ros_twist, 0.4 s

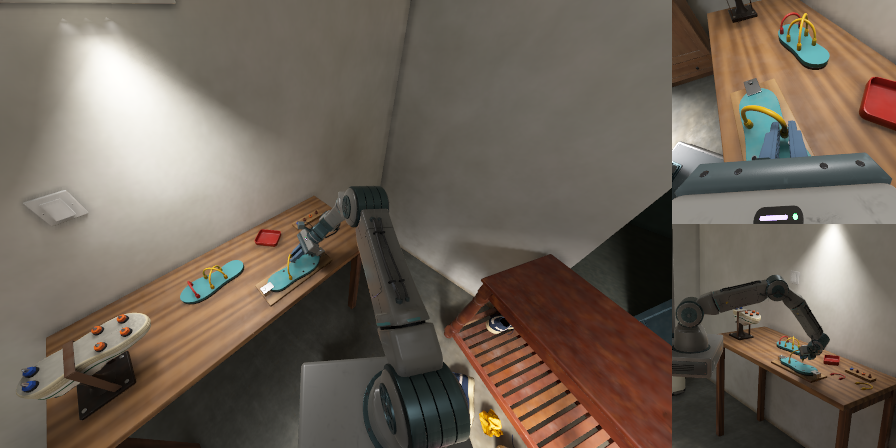R 587 286 77, -27 72 -64, 94 35 -1, 12. Base. Camera 5 145 825, 72 -5 -70, -7 -100 0

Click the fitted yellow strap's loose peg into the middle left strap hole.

twist: {linear: {x: 0.018, y: 0.008, z: 0.004}, angular: {x: -0.07, y: -0.03, z: -0.01}}
gripper: {position: 0.000}
cmd_vel: {linear: {x: 0.000, y: 0.000}, angular: {z: 0.000}}
